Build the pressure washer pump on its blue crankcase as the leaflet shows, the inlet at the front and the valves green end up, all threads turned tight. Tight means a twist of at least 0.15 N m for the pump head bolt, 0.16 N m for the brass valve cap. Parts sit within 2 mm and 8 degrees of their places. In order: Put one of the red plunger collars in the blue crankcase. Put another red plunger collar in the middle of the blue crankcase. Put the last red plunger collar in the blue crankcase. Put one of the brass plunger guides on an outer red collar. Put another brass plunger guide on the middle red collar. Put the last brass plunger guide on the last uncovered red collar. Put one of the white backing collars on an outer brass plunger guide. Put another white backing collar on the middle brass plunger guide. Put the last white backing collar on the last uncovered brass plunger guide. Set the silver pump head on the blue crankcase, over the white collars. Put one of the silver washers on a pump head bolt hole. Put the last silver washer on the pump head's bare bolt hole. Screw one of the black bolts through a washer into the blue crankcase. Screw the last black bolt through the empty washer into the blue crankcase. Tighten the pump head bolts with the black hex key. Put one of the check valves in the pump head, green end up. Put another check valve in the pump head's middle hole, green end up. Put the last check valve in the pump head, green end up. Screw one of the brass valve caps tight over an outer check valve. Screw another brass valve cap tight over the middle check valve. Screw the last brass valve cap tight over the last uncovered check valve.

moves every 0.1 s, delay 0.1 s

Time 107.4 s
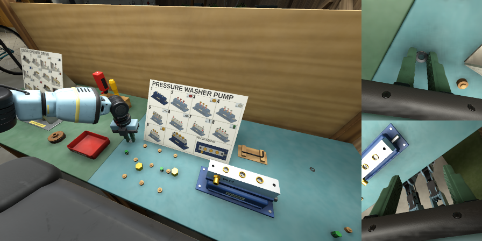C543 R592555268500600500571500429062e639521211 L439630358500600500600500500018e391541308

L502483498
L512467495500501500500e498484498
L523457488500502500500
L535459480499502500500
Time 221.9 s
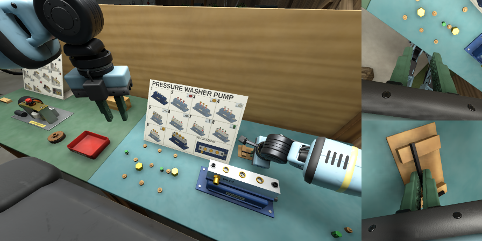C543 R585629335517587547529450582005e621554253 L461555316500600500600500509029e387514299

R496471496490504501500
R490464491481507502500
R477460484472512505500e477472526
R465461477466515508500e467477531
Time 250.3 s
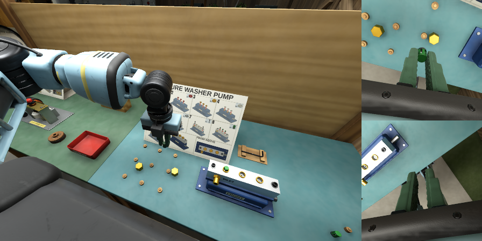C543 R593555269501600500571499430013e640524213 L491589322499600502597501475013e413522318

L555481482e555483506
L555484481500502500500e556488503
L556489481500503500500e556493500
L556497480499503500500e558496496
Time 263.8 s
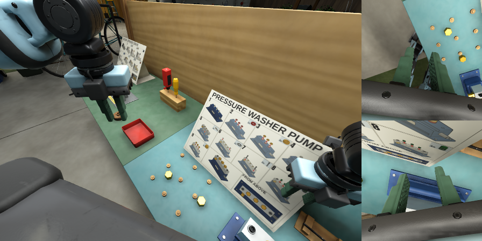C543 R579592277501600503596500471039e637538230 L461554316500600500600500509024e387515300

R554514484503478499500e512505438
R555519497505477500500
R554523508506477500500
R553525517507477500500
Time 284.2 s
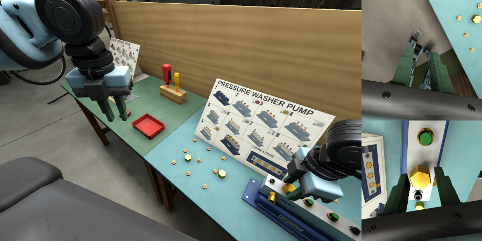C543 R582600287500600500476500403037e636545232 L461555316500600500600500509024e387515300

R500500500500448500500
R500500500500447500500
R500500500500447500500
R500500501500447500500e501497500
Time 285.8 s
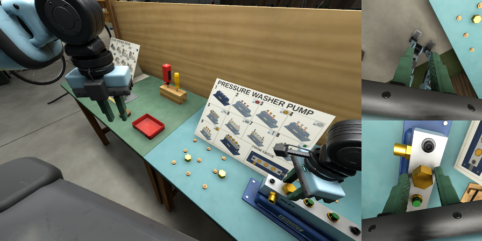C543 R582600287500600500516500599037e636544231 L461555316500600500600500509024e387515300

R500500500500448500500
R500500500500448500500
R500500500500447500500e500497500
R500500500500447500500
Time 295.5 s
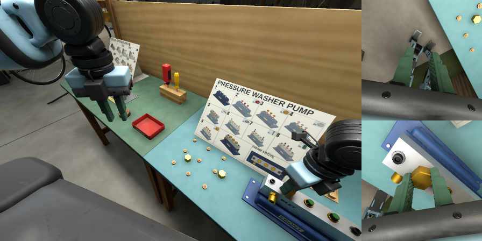C543 R582601287500600500599500514026e636544232 L461555316500600500600500509024e387515300

R499500498501553500500e501499498
R499500498500552500500
R499500498500552501500
R499500498500552501500
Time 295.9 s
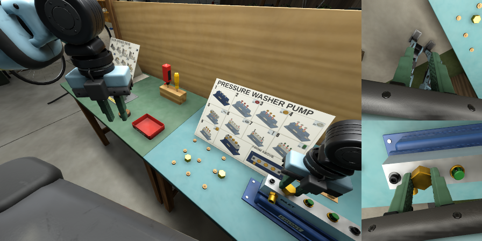C543 R582601287501600500584500446026e636544232 L461555316500600500600500509024e387515300

R498500498500553501500e500499500
R498500498500553501500
R498500498500553501500
R498500499500552501500
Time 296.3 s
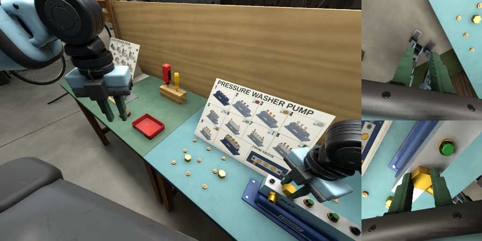C543 R582601287501600500519500402026e636545232 L461555316500600500600500509024e387515300

R498500499500548501511e500500500
R498500499501530501500
hold
R500500500500501500500
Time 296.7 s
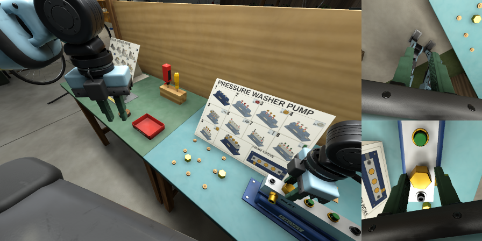C543 R582601286500600500455500410037e636545231 L461555316500600500600500509024e387515300

hold
R500500501500500500500
hold
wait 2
R500500500500478500500
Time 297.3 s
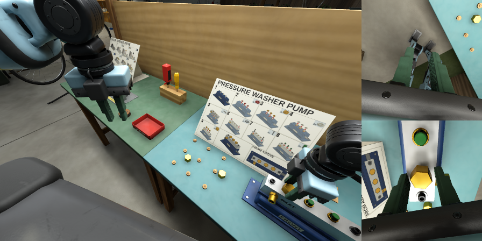C543 R582601287500600500454500411037e636545231 L461555316500600500600500509024e387515300

R500500500500456500500
R500500499500450500500e500497500
R500500499500449500500
R500500500500448500500
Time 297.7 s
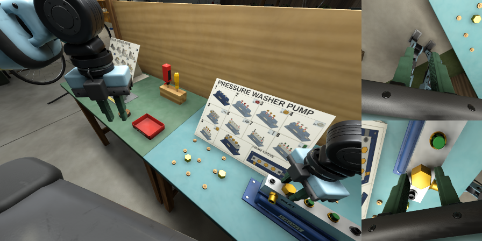C543 R582601286500600500504500400037e636545231 L461555316500600500600500509024e387515300

R500500500500449499500
R500500501500449499500e500497501
R500500500500449500500
R500500500500449500500
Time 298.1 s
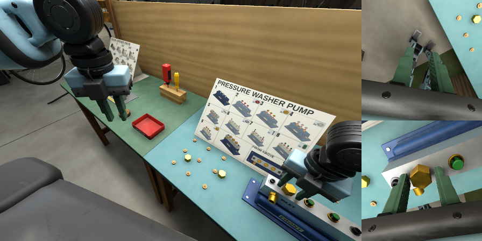C543 R582601286500600500574500433037e636544231 L461554316500600500600500509024e387515300

R500500500500449500500
R500500500500449500500e499497501
R500500500500449499500
R500500500500448499500
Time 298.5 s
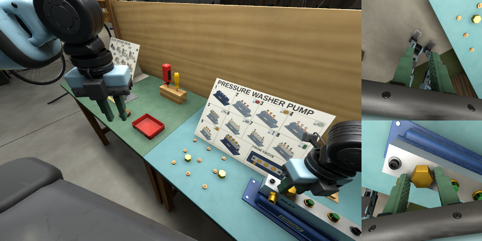C543 R582601286500600500600500495037e636544231 L461554316500600500600500509024e387515300

R500500500500449500500
R500500500500449500500e500497500
R500500500500452499500
R500500500500470500500
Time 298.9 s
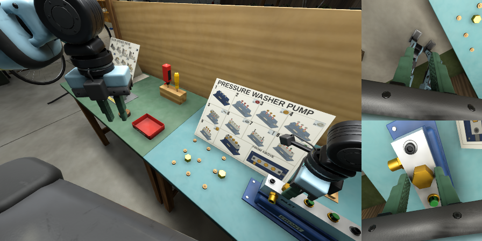C543 R582601286500600500575500567037e636544231 L461555316500600500600500509024e387515300

R500500500500490500500
hold
R500500500500500500477
hold
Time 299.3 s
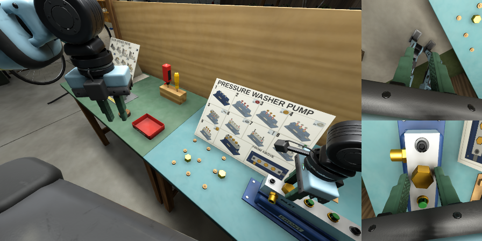C543 R582601286500600500546500589037e636543231 L461555316500600500600500509024e387515300

hold
hold
R499500499500504500500
R499500499500523500500
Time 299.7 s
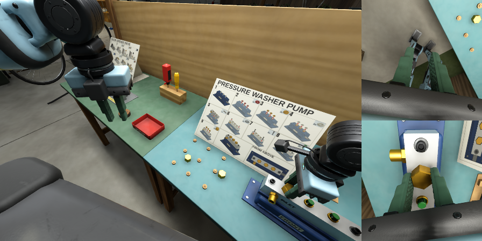C543 R582601287500600500546500589026e636543231 L461555316500600500600500509024e387515300

R500500499500542500500
R500500499500551500500e500499500
R500500499500553500500
R499500499500553501500
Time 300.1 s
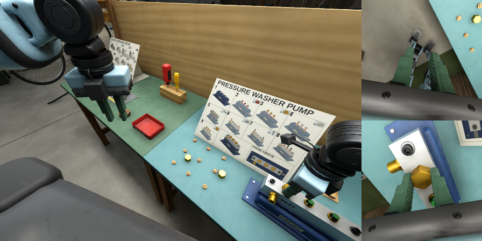C543 R582601287500600500584500554026e636544231 L461555316500600500600500509024e387515300

R499500499500553501500
R499500499500553501500e500499500
R499500499500553501500
R499500499500553501500
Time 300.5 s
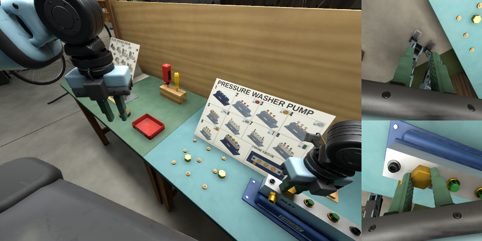C543 R582601287500600500599500487026e636544231 L461555316500600500600500509024e387515300

R499500499500550501500
R499500499500536501500
R499500499500522501500e500498499
R499500499500515501500
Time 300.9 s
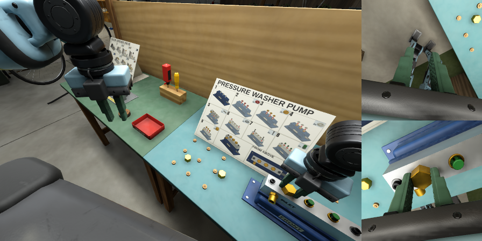C543 R582601287501600500564500423026e636545231 L461554316500600500600500509024e387515300

R499500499500514501500
hold
R500500500500506500500
hold
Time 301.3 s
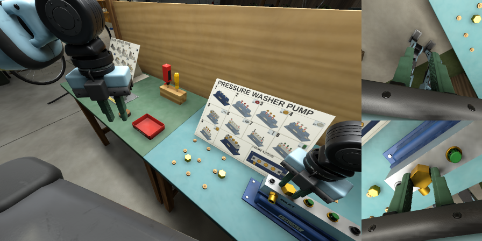C543 R582601287500600500549500413028e636545232 L461555316500600500600500509024e387515300

hold
R501500500500503500512
hold
hold
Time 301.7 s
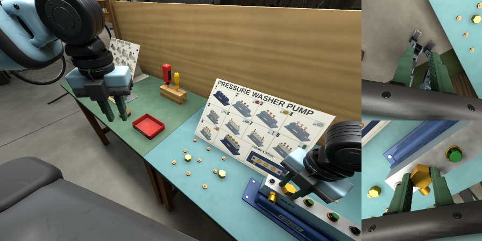C543 R582601287500600500548500412028e636545232 L461555316500600500600500509024e387515300

hold
hold
hold
R499493500
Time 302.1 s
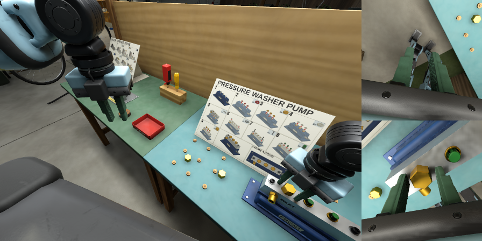C543 R582601287500600500546500411040e636545231 L461555316500600500600500509024e387515300

R499485500500499500500
R495480503500495500500
R488479507500490500505
R478483515500481500500
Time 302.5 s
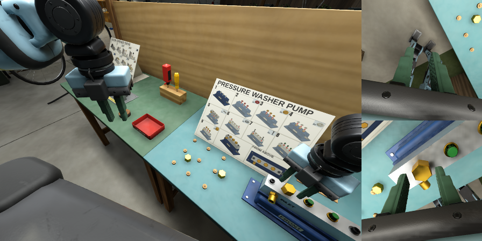C543 R581595287500600500548500412040e635543233 L461555316500600500600500509024e387515300

R469491521499472500500
R463501524499465500500e476497539
R462508526500462500500
R464515525501461500500
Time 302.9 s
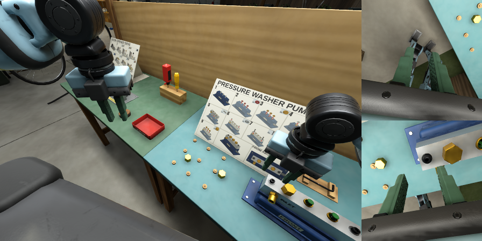C543 R569591295500600499579500438045e628541246 L461555316500600500600500509024e387515300

R466521523500461500500
R469526521500461500500
R472529521501461500500e475512522
R476534518501461500500e478513517
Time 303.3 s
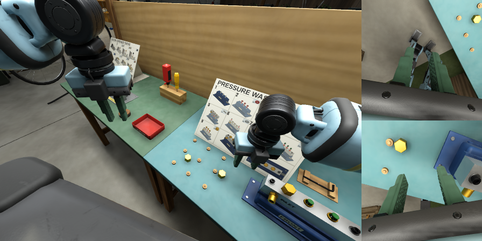C543 R555598305500600499599500486045e615545260 L461555316500600500600500509024e387515300

R481537514501462500500e481517513
R489536508500466501500e488517507
R495531504500473501500
R498521502501481500500
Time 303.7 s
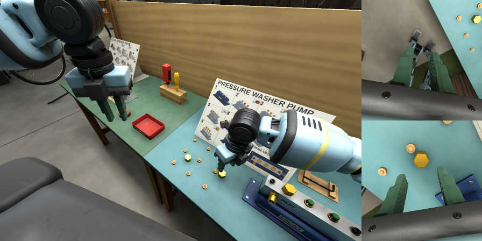C543 R545615312500600499587500548045e607552266 L461555316500600500600500509024e387515300

R499513500501488500500
R500505500
R501502500
R501500500500500500500
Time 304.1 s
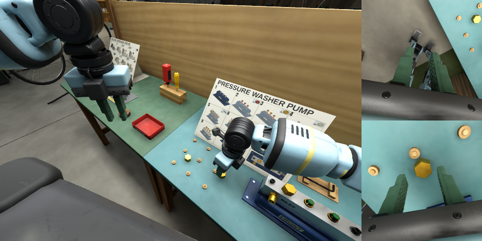C543 R544622312500600500576500565045e605555267 L461554316500600500600500509024e387515300

hold
R500501500
R501506500
R502511499
R501515499
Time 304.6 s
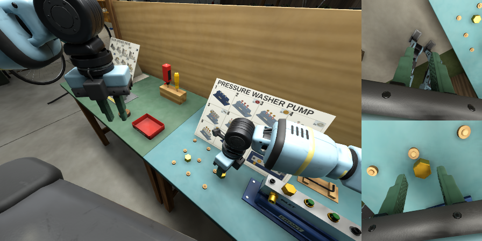C543 R545623312500600500576500565045e606555266 L461554316500600500600500509024e387515300

R500515500
R500512501
R500509500
R500506499
